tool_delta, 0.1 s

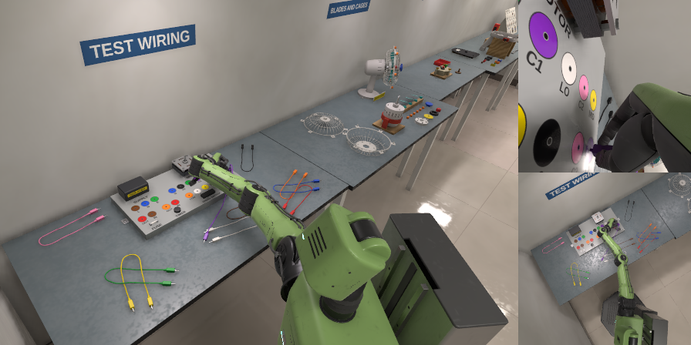R -56 906 1181, 71 66 27, -26 -10 96, 0, tips 11 38 123, 16 58 126, 6 45 63, -10 43 56. Base. Camera 957, 5 61 79, 100 -9 0

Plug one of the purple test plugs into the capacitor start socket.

R507498507501500499501t510524490i506472486m500499501r500500500 B500500500
